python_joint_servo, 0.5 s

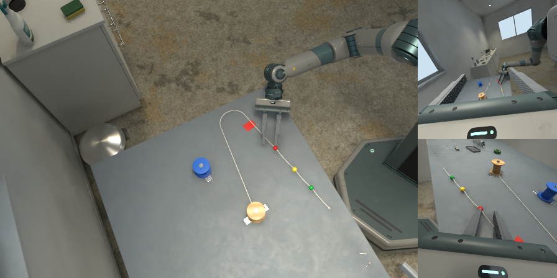R joints -28 27 40 108 -95 68 -63, 394 -495 817, 68 44 -58, 54 -84 0, 35. L joints 43 23 -11 105 -64 84 -48, 543 67 1238, -18 -98 -7, -97 19 -16, 128. Torso joints 772. Camera 929 -123 2305, -24 -34 -91, -65 75 -11
right.servo_j([-0.497, 0.477, 0.690, 1.884, -1.659, 1.194, -1.091])
right.gripper.move(0.035)
left.servo_j([0.748, 0.403, -0.195, 1.828, -1.116, 1.464, -0.845])
left.gripper.move(0.128)
torso.move(0.772)

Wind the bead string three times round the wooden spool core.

right.servo_j([-0.492, 0.476, 0.677, 1.866, -1.668, 1.189, -1.102])
right.gripper.move(0.001)
left.servo_j([0.751, 0.401, -0.198, 1.821, -1.117, 1.465, -0.847])
